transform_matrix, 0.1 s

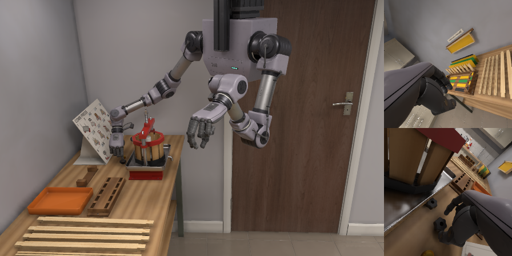R 373 -504 37, 0 0 -100, 58 82 0, 24, tips 15 19 124, 23 73 126, 5 44 74, -11 40 66, -27 37 60. L 508 288 410, 29 6 -95, -96 0 -29, 22, tips 15 -28 124, 22 -66 126, 5 -65 125, -11 -40 66, -27 -37 60. Base. Camera 1119 972 815, -61 -71 -36, -75 66 -3
right matrix: -0.815 0.579 0.002 0.373 0.579 0.815 -0.002 -0.504 -0.003 -0.001 -1.000 0.037; gripper: 0.024; thumb: 0.015 0.019 0.124; index: 0.023 0.073 0.126; middle: 0.005 0.044 0.074; ring: -0.011 0.040 0.066; little: -0.027 0.037 0.060
left matrix: 0.014 -0.956 0.294 0.508 -0.998 0.005 0.065 0.288 -0.063 -0.294 -0.954 0.410; gripper: 0.022; thumb: 0.015 -0.028 0.124; index: 0.022 -0.066 0.126; middle: 0.005 -0.065 0.125; ring: -0.011 -0.040 0.066; little: -0.027 -0.037 0.060
base: 0.000 0.000 0.000

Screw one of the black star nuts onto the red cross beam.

right matrix: -0.816 0.579 0.002 0.372 0.579 0.816 -0.004 -0.504 -0.004 -0.003 -1.000 0.024; gripper: 0.019; thumb: 0.015 0.022 0.124; index: 0.022 0.068 0.126
left matrix: 0.014 -0.956 0.294 0.508 -0.998 0.005 0.064 0.288 -0.063 -0.294 -0.954 0.410
